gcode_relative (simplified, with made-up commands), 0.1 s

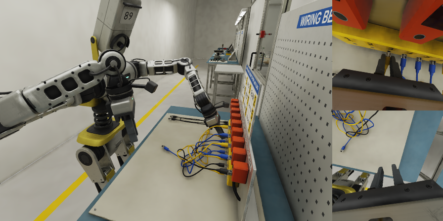R 327 -348 262, 18 7 -98, 42 -91 1, 24. L 586 84 67, 54 0 -84, 0 -100 0, 14. Base. Camera 553 -764 530, -27 88 -38, 95 30 0

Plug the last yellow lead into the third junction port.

T2 G91 G1 X3.0 Y-0.5 Z0.1 A0.0 B0.0 C0.0 S0.0
